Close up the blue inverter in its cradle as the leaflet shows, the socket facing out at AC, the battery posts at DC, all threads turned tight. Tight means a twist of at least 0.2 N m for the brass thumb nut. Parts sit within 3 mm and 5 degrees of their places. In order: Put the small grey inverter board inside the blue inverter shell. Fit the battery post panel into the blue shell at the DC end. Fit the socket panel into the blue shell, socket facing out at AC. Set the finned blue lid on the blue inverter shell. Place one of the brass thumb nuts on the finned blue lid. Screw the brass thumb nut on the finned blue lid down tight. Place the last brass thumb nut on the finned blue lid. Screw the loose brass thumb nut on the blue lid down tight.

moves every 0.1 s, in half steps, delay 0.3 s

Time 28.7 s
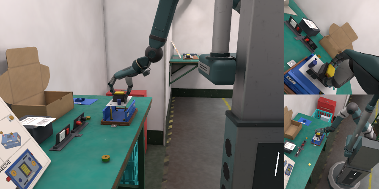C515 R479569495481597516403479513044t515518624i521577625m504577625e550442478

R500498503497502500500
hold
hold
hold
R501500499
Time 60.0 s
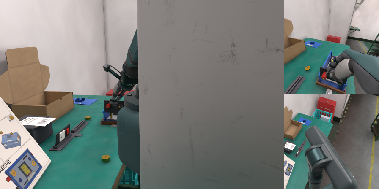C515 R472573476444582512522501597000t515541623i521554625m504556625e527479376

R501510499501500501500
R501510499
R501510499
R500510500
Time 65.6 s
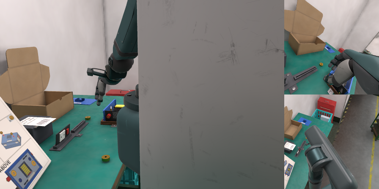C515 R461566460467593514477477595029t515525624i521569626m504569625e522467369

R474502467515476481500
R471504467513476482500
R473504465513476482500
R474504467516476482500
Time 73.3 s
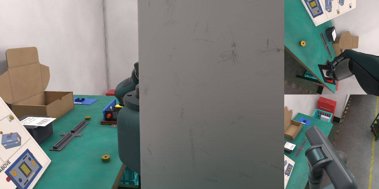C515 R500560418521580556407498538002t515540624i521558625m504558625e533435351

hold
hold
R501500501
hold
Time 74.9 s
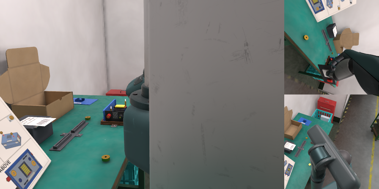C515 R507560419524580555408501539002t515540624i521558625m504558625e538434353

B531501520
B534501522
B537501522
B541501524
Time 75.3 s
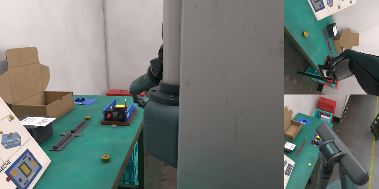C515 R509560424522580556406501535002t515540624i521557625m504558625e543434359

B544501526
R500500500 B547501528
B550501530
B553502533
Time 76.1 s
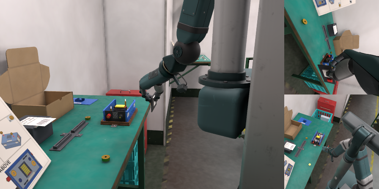C515 R514560442512580559402500519002t515540624i521557625m504558625e558434383

B565503539
B566503540
B568503540
B570503541
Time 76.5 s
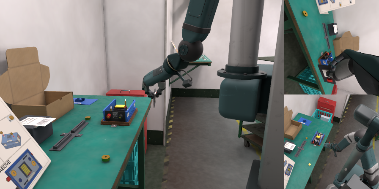C515 R517560456505580560400500508002t515540624i521557625m504558625e567434402

B571503543
B572503543
B573503544
B574503545
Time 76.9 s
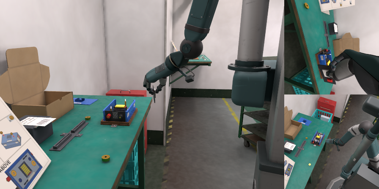C515 R517560471498580560400500495002t515540624i521557625m504558625e574434424

B575503545
B575503545
B576504546
B576504547
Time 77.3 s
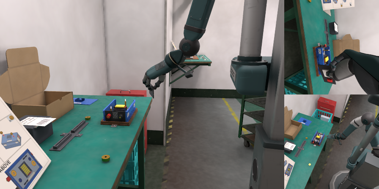C515 R516560487489580559402500482002t515540624i521557625m504558625e579434448

B575504544
B576503544
B575503544
B574504545
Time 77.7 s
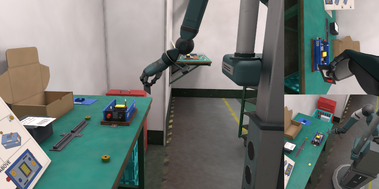C515 R512560503481580557405500468002t515540624i521557625m504558625e580434474

B573504545
B573503542
B572503541
B570503542
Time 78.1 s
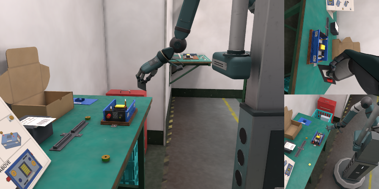C515 R506560519473580554411500455002t515540624i521557625m504558625e577434500

B568503542
B567503540
B565503538
B563503537
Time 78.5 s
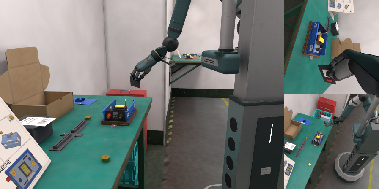C515 R498560534466580550417500444002t515540624i521557625m504558625e571434524

B560502535
B558502533
B556502532
B554502531
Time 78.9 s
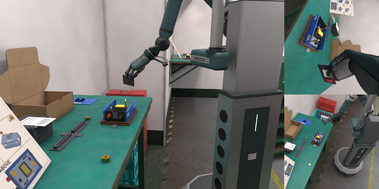C515 R489560545460580545425500434002t515540624i521557625m504558625e563434544

B550502528
B548501526
B545501524
B542501524
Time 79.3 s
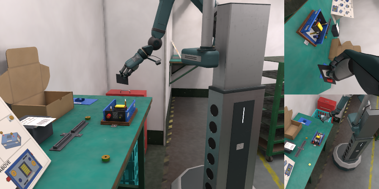C515 R481560554456580541433500426002t515540624i521557625m504558625e554434561

B539501522
B535501519
B532501518
R501498501 B529501515
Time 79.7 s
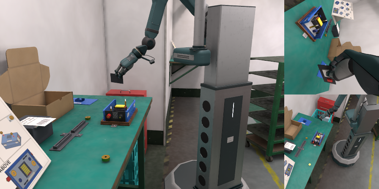C515 R473560561452580537439500421002t515540624i521557625m504558625e546434574

B525500512
B521500510
B518500510
B514500508
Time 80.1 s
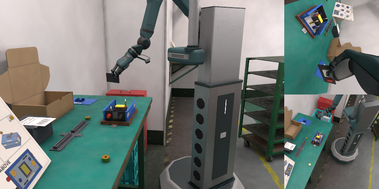C515 R467560565450580534444500417002t515540624i521557625m504558625e539434583

B510500506
R500500500 B507500506
hold
B500500509
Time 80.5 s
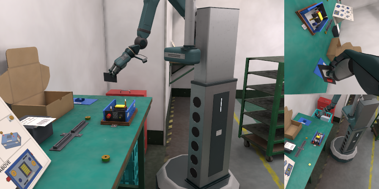C515 R464560569449580533446500416002t515540624i521557625m504558625e535434589

B500500521
R501498499 B500500537
B500500550
R501500499 B500500560
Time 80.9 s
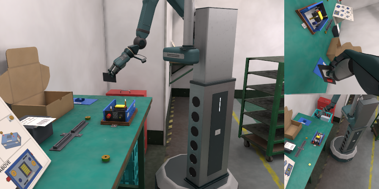C515 R463560569449580532448500415002t515540624i521557625m504558625e534434589

B500500567
B499500570
R500498500 B499500569
B500500563
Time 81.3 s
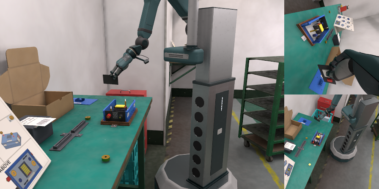C515 R468560550445580524460500408002t515540624i521557625m504558625e535434581

B500500555
B500500542
B500500528
R499500501 B500500512
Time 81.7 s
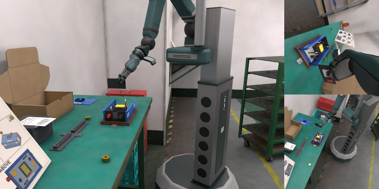C515 R480560525441580513480501402002t515540624i521557625m504558625e540434569

hold
R500500503
hold
hold
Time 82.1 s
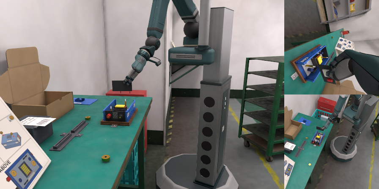C515 R487560515440580507489501401002t515540624i521557625m504558625e542434564

R504512504499500501500
R507524507
R508532509497500503500
R510534510
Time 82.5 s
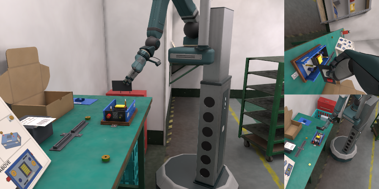C515 R487560516440580507488500401002t515540624i521557625m504558625e542434564

R510530510496502501500
R508522509t501510497i499491497
R504512504499500501500
hold
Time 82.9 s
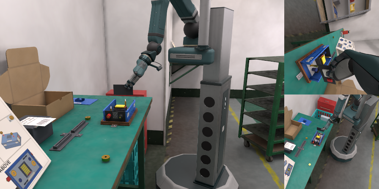C515 R488566517439579506488499401002t515540624i521557625m504558625e539438561

hold
hold
hold
hold
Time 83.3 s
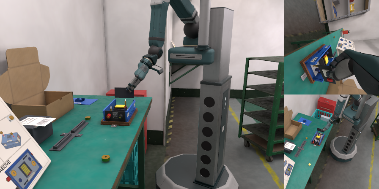C515 R489569518439579505488497401003t514540624i521557625m504558625e537441559

R501498499
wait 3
R501502501497502500500
R501502501494504500500
R501504501493504498500
R501504501493506498500
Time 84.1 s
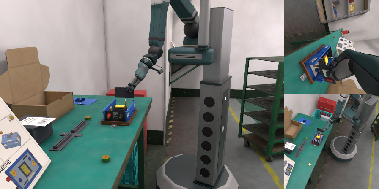C515 R489569518439579505488497401003t514539624i521556625m504558625e537441559

R501506501494504500500
R500508500497502500500
R500508500
R500506500
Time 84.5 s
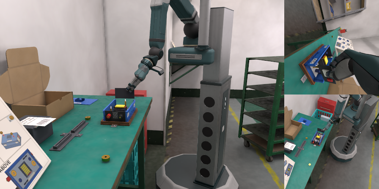C515 R490570518440580503484492402003t514539624i521556625m504558625e536442559

R500506500
R500508500t501512496i500493497
R501508501
R501508501
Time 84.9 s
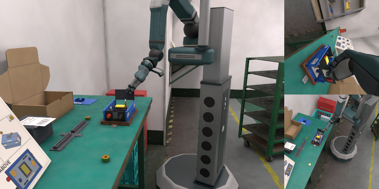C515 R490572518440580503484491402003t514539624i521556625m504558625e535443558

R500506500
hold
hold
hold
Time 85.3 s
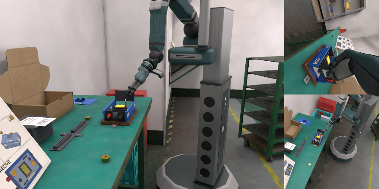C515 R490574518440580503484491402003t514540624i521557625m504558625e534445557

R501502501
R501506501
R500510500
R501510499
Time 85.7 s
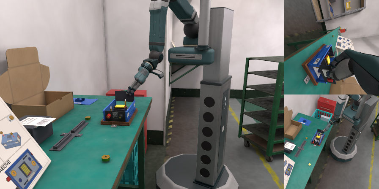C515 R490574518440580503484491402003t514540624i521557625m504558625e534445557

R501510499
R500510500
R500510500
R500510500
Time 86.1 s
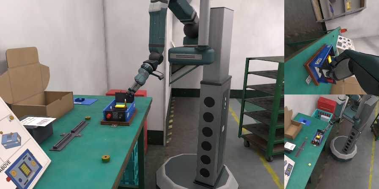C515 R490576518440580503484491402003t514540624i521557625m504558625e533447556

R500510500
R500510500
R500512500
R500512500500500497500
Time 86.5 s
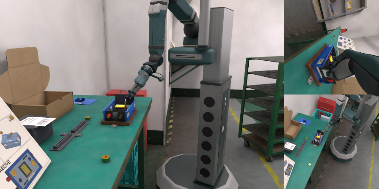C515 R489578518440580503484491402003t514540624i521557625m504558625e532449555

R501510499
R501510501
R500510500
R500510500500500500500
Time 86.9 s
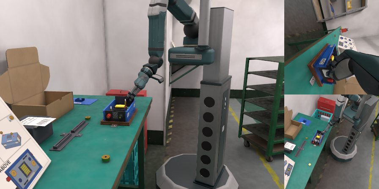C515 R489581518440580503483491402003t514540624i521557625m504558626e531451554

R500510500
R500510500
R500510500
R500510500
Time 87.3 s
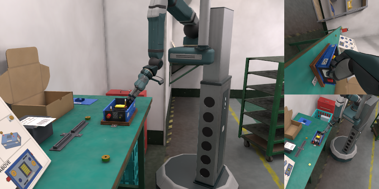C515 R489583518440580503483491402003t514540624i521557625m504558626e530453553

R501508499t502511496
R503506500
hold
hold
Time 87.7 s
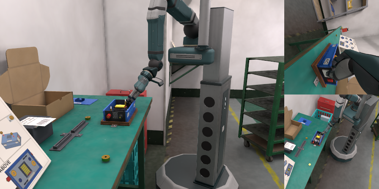C515 R489585518440580503483491402003t514540624i521557625m504558626e529455552

R500500500500500500500
hold
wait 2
R500500500500500500500
hold
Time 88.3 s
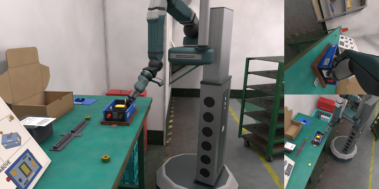C515 R489585517441581503483490402003t514540624i521557625m504558626e529455552

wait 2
Rt502508497i500495498m500496498
Rt501502499i500499499m500499499
Rt500499500i500501500m500501500
Rt500497500i500504500m500504500
Rt500494500i500506500m500506500
Rt501492500i500508501
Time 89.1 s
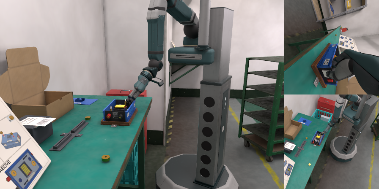C515 R489585517441581503482490402003t514539624i521556625m504558625e529455552

Rt501494500i501508501m500502500
Rt501497500i501507501
hold
hold
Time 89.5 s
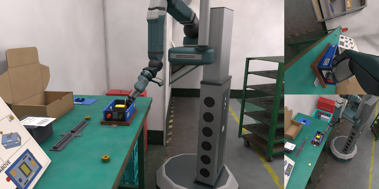C515 R489585517441581503482490402014t514533624i520562625m504563625e529455552

R500498500
R501492501m500500501
R501484501503498500500i501500500
R501468501m500499500
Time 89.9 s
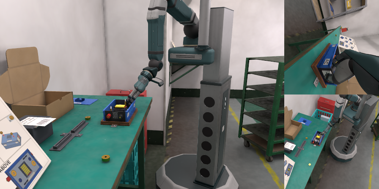C515 R489585517441581503482490402020t515531624i521567625m504563625e529455552

R500450500i500496500
R503434497497502497500i499495500
R506428494495506491500
R512448489489510486500
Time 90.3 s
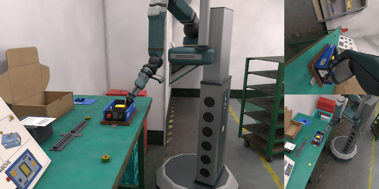C515 R490579517441581503483491402020t515530624i522568625m504563626e531451553

R515474483486514480500i500499500
R515492481484518477500
R513500482485518478500
R513504485486516480500
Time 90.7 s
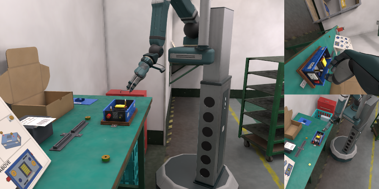C515 R492567516447585501477487404018t515530624i521563625m504563626e538440559

R513504485488514484500
R512504489492510488500
R507504493495506491500
R504502496
